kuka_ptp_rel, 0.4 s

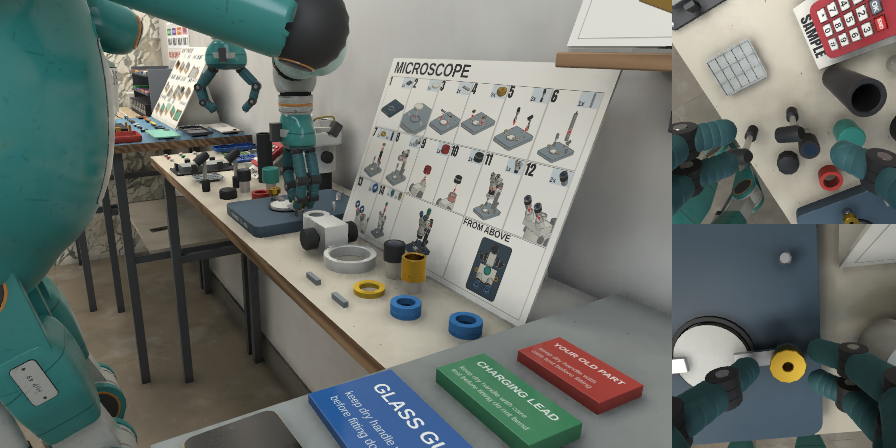R joints 71 35 -72 95 -109 85 -14, 425 -63 53, 0 -1 -100, -5 -100 1, 32, tips 0 -25 145, 12 24 146, -12 24 146. L joints 70 75 -63 109 -91 85 19, 428 295 172, 0 0 -100, 86 -51 0, 57, tips 0 38 136, 12 -37 137, -12 -37 137. Torso joints 486. Base. Camera 34 -898 305, 46 83 -31, 87 -49 0

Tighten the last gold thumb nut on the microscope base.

R: PTP_REL {A1 3.48, A2 1.26, A3 -4.86, A4 0.71, A5 3.01, A6 -3.73, A7 -47.80}
L: GRIP(57.7)
